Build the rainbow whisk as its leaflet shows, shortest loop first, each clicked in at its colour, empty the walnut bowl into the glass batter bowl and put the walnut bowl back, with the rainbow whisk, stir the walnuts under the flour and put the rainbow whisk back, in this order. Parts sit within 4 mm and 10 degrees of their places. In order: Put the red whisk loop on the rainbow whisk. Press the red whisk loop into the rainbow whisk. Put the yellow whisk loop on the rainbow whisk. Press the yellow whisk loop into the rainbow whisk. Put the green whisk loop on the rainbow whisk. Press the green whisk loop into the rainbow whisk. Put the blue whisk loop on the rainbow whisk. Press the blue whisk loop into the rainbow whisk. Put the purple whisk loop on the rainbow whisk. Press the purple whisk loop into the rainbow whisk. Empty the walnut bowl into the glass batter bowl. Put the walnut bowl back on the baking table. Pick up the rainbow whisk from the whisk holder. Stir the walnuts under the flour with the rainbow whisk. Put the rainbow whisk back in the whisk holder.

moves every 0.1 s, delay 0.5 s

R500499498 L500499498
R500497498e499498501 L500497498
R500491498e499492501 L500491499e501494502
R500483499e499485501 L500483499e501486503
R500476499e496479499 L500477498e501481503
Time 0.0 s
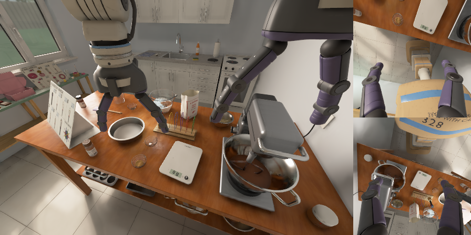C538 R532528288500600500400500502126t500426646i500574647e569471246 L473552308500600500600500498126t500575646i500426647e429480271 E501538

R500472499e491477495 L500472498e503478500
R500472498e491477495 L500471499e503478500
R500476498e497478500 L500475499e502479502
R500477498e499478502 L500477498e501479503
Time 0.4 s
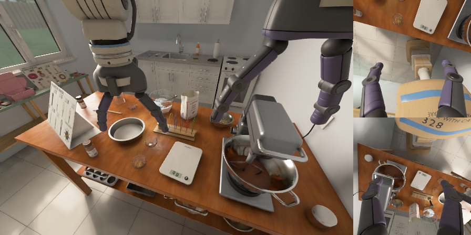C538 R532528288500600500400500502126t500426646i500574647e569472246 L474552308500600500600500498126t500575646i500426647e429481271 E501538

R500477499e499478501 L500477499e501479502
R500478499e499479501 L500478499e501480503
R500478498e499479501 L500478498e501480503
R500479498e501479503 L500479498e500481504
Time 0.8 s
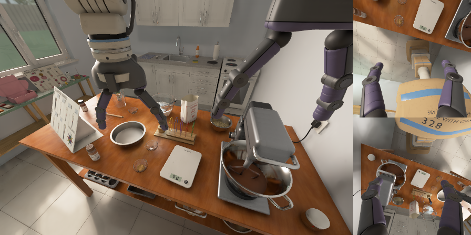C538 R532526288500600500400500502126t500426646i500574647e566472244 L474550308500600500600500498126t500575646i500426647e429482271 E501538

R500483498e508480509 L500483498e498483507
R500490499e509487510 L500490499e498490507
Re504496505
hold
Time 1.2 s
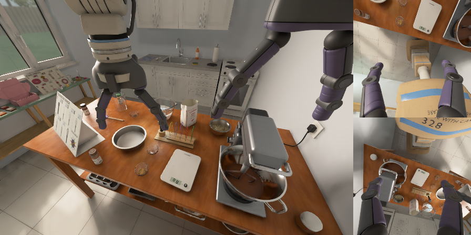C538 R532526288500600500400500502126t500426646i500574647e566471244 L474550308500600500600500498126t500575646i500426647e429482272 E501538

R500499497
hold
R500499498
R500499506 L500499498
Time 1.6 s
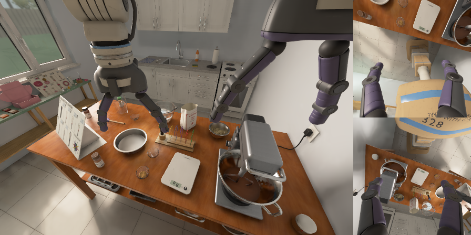C538 R532528288500600500400500502126t500426646i500574647e569471247 L474553308500600500600500498126t500575646i500426647e429483274 E501538

R500499517e486501502
R500499530e478502503
R501499538e473505509
R501499537
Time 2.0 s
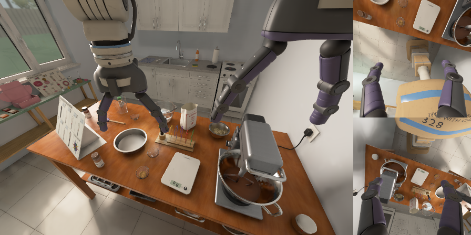C538 R532528288500600500400500502126t500426646i500574647e569471246 L474552308500600500600500498126t500575646i500426647e429482274 E501538

R501499530
R501498516
R501498505
hold
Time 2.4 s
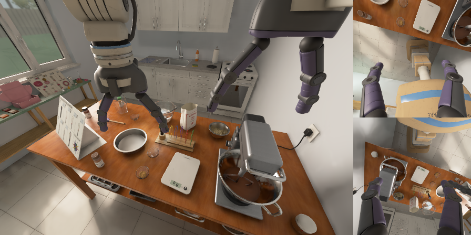C538 R532528297500600499400500502126t500426646i500574647e564471247 L474552308500600500600500498126t500575646i500426647e429483274 E501538

hold
hold
hold
hold
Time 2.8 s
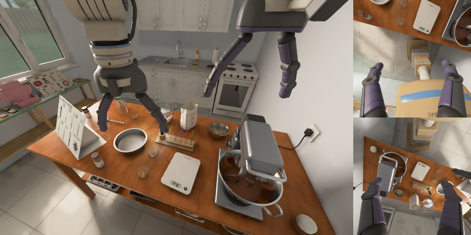C538 R533528308500600499400500502126t500426646i500574647e555474251 L474552308500600500600500498126t500575646i500426647e429482274 E501538

R500499498
hold
hold
hold
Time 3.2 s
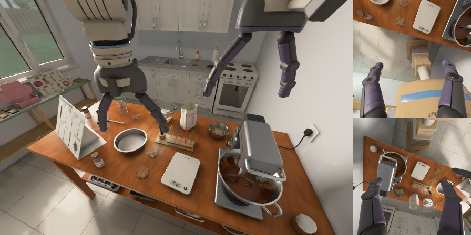C538 R533528308500600500400500502126t500426646i500574647e555474252 L474552308500600500600500498126t500575646i500426647e429482274 E501538

hold
hold
R500499498 B500502499
B499504498
B498507497
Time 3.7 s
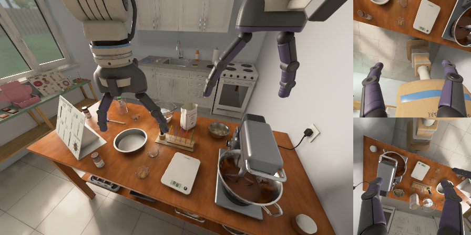C538 R533528308500600500400500502126t500426646i500574647e555474252 L474552308500600500600500498126t500575646i500426647e429482274 E501538

B498509496
B497512495
B496515494
B496517493
B495520491
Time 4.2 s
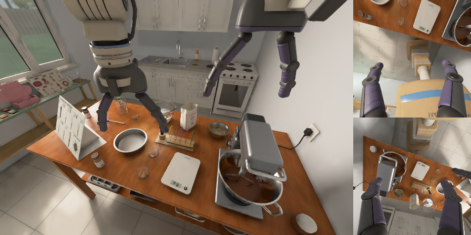C538 R533528308500600500400500502126t500426646i500574647e555474252 L474552308500600500600500498126t500575646i500426647e428482274 E501538

B495523490
B494524489
B494527488
B493529488
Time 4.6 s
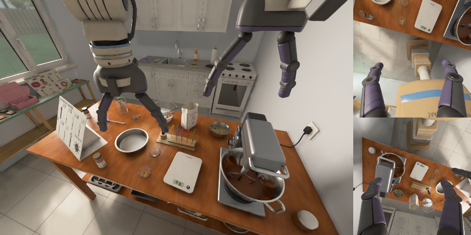C538 R533528308500600500400500502126t500426646i500574647e556474252 L473552308500600500600500498126t500575646i500426647e429482274 E501538

B492532487
B492534485
B492537484
B491539483
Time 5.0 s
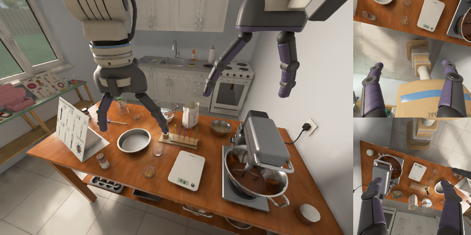C538 R533528308500600500400500502126t500426646i500574647e556474252 L474552308500600500600500498126t500575646i500426647e430482274 E501538

B490541482
B490544481
B490544481
B489547480
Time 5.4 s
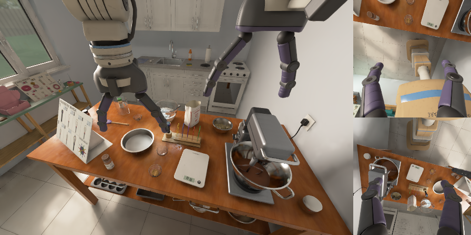C538 R533528308500600500400500502126t500426646i500574647e556474252 L474552308500600500600500498126t500575646i500426647e430482274 E501538

B489548479
B489550479
B488553477
B488554477
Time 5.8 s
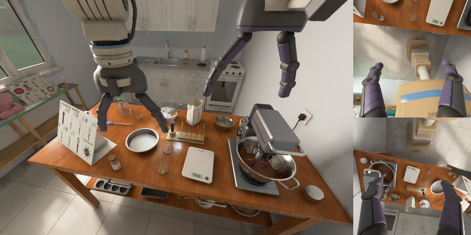C538 R533528308500600500400500502126t500426646i500574647e557474253 L474552308500600500600500498126t500575646i500426647e430482274 E501538

B488556476
B487558475
B487557476
B487559475
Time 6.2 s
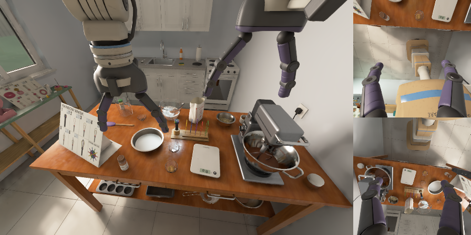C538 R533528308500600500400500502126t500426646i500574647e557474253 L474552308500600500600500498126t500575646i500426647e431482274 E501538

B487561474
B486561473
B486561473
B486563473
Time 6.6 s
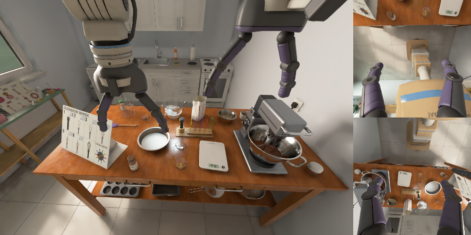C538 R533528308500600500400500502126t500426646i500574647e558474253 L474552308500600500600500498126t500575646i500426647e431482274 E501538

B486564473
B486565472
B486563472
B486565472
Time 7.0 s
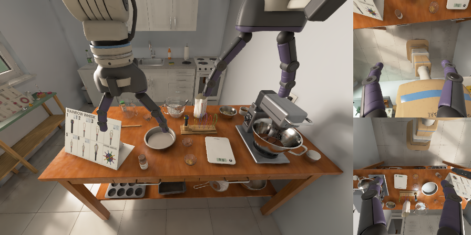C538 R533528308500600500400500502126t500426646i500574647e558474253 L474552308500600500600500498126t500575646i500426647e431482274 E501538

B486565472
B486565472
B486565472
B485566472
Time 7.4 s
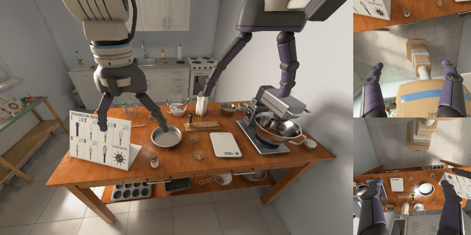C538 R533528308500600500400500502126t500426646i500574647e558474253 L474552308500600500600500498126t500575646i500426647e432482274 E501538

B485565472
B485566472
B486566472
B486563473
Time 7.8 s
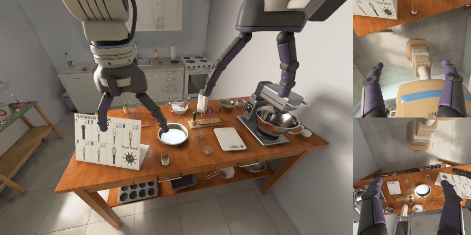C538 R533528308500600500400500502126t500426646i500574647e558474253 L474552308500600500600500498126t500575646i500426647e432482274 E501538

B486562473
B486562473
B487562473
B487562474
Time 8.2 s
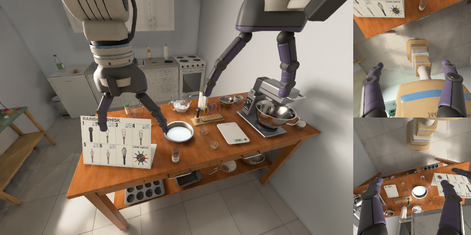C538 R533528308500600500400500502126t500426646i500574647e558474253 L474552308500600500600500498126t500575646i500426647e431482274 E501538

B487559475
B487558475
B487558475
B487557475
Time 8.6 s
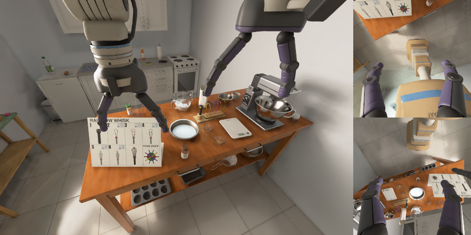C538 R533528308500600500400500502126t500426646i500574647e558474253 L474552308500600500600500498126t500575646i500426647e431482274 E501538

B488555476
B488553477
B488552478
B489549479
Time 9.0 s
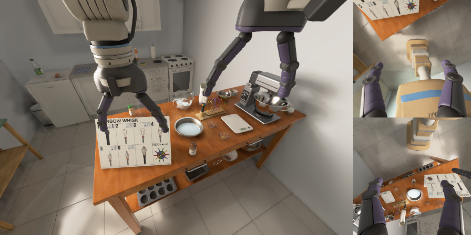C538 R533528308500600500400500502126t500426646i500574647e558474253 L474552308500600500600500498126t500575646i500426647e431482274 E501538

B489548479
B490546480
B490544481
B490542482
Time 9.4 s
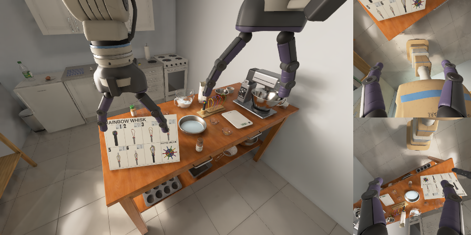C538 R533528308500600500400500502126t500426646i500574647e558474253 L474552308500600500600500498126t500575646i500426647e431482274 E501538

B491540483
B492537484
B492536485
B492534485
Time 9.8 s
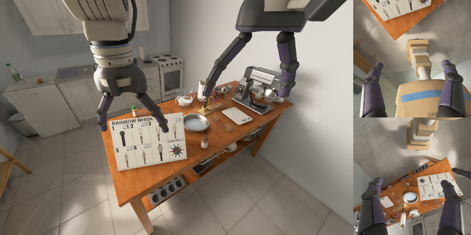C538 R533528308500600500400500502126t500426646i500574647e557474253 L474552308500600500600500498126t500575646i500426647e431482274 E501538

B493531486
B493528488
B494526489
B494524490
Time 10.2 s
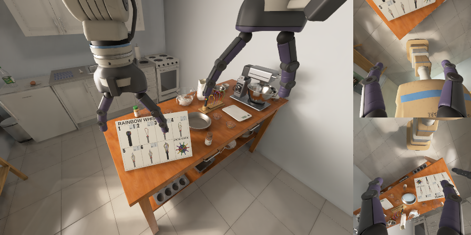C538 R533528308500600500400500502126t500426646i500574647e557474253 L474552308500600500600500498126t500575646i500426647e431482274 E501538

B495521491
B495519492
B496516493
B497514494
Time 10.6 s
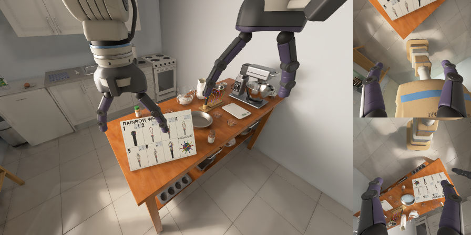C538 R533528308500600500400500502126t500426646i500574647e557474252 L474552308500600500600500498126t500575646i500426647e430482274 E501538

B498511495
B498508496
B498505498
B499503499
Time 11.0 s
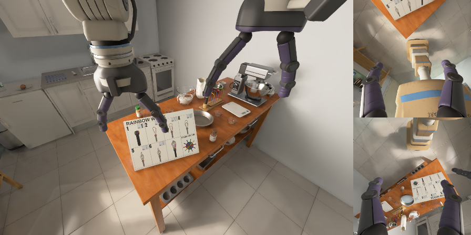C538 R533528308500600500400500502126t500426646i500574647e556474252 L474552308500600500600500498126t500575646i500426647e430482274 E501538

hold
B500503498
B500506496
B499509493
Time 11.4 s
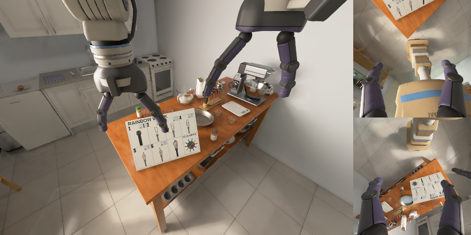C538 R533528308500600500400500502126t500426646i500574647e556474252 L474552308500600500600500498126t500575646i500426647e429482274 E501538

B498512491
B498515489
B498518487
B498521485
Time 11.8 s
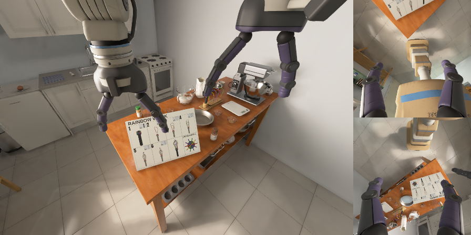C538 R533528308500600500400500502126t500426646i500574647e555474252 L473552308500600500600500498126t500575646i500426647e428482274 E501538

B498524483
B497527481
B497530479
B497533477
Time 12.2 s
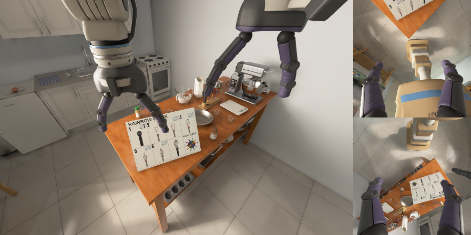C538 R533528308500600500400500502126t500426646i500574647e556474252 L474552308500600500600500498126t500575646i500426647e429482274 E501538

B496536475
B496538473
B496541470
B496542470
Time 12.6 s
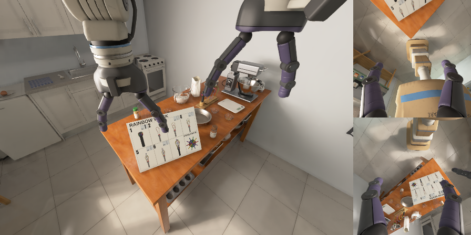C538 R533528308500600500400500502126t500426646i500574647e556474252 L473552308500600500600500498126t500575646i500426647e429482274 E501538

B496546468
B496549466
B495549465
B495552463
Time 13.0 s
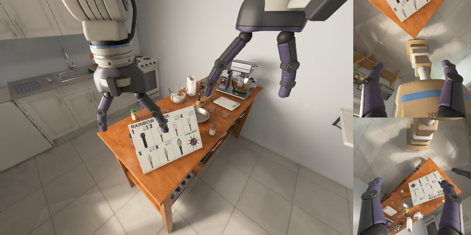C538 R533528308500600500400500502126t500426646i500574647e557474253 L474552308500600500600500498126t500575646i500426647e430482274 E501538

B495554462
B495556461
B495558459
B495559458
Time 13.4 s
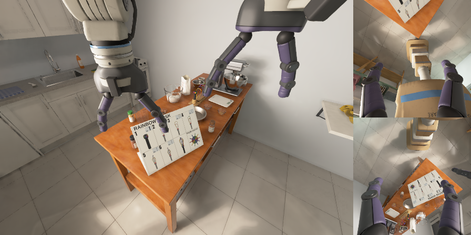C538 R533528308500600500400500502126t500426646i500574647e557474253 L474552308500600500600500498126t500575646i500426647e430482274 E501538

B495561457
B495562456
B495565454
B495565455
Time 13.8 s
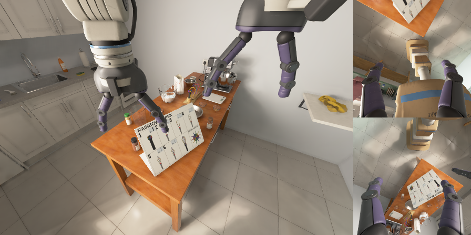C538 R533528308500600500400500502126t500426646i500574647e557474253 L474552308500600500600500498126t500575646i500426647e431482274 E501538

B495567453
B495566453
B495569451
B495568452
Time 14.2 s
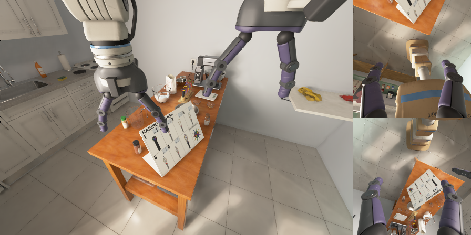C538 R533528308500600500400500502126t500426646i500574647e558474253 L474552308500600500600500498126t500575646i500426647e431482274 E501538

B494570451
B494570451
B495570450
B495570450
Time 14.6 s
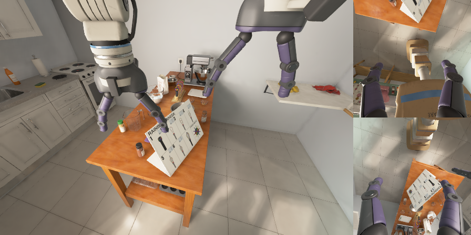C538 R533528308500600500400500502126t500426646i500574647e558474253 L474552308500600500600500498126t500575646i500426647e431482274 E501538

B495569451
B495570451
B495568452
B494568452
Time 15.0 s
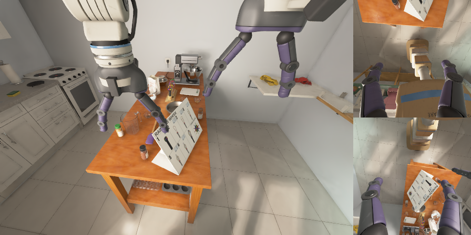C538 R533528308500600500400500502126t500426646i500574647e558474254 L474552308500600500600500498126t500575646i500426647e431482274 E501538

B494566453
B495567453
B495566453
B495566454
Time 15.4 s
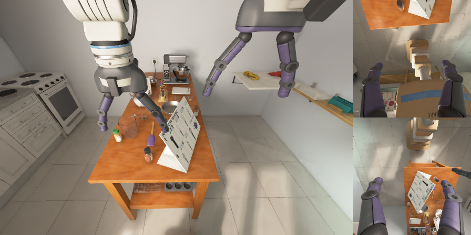C538 R533528308500600500400500502126t500426646i500574647e558474254 L474552308500600500600500498126t500575646i500426647e432482274 E501538

B495565455
B495563456
B495561456
B495559458
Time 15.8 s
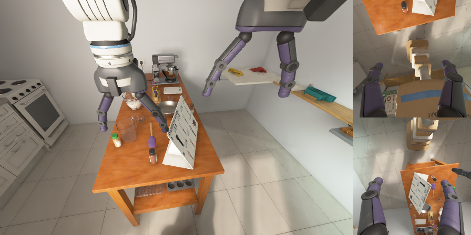C538 R533528308500600500400500502126t500426646i500574647e558474254 L474552308500600500600500498126t500575646i500426647e431482274 E501538

B495557460
B495555461
B495554462
B496551464
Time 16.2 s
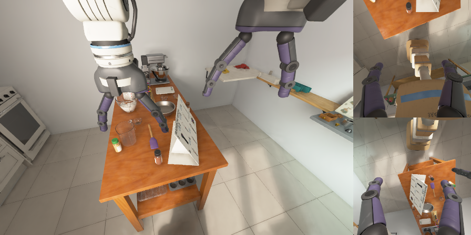C538 R533528308500600500400500502126t500426646i500574647e558474253 L474552308500600500600500498126t500575646i500426647e432482274 E501538

B496549465
B496547466
B496545468
B496543470
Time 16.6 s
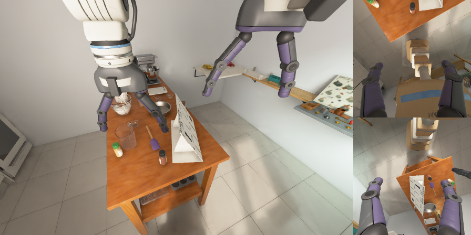C538 R533528308500600500400500502126t500426646i500574647e558474253 L474552308500600500600500498126t500575646i500426647e431482274 E501538

B496540472
B496538473
B496534476
B497531478
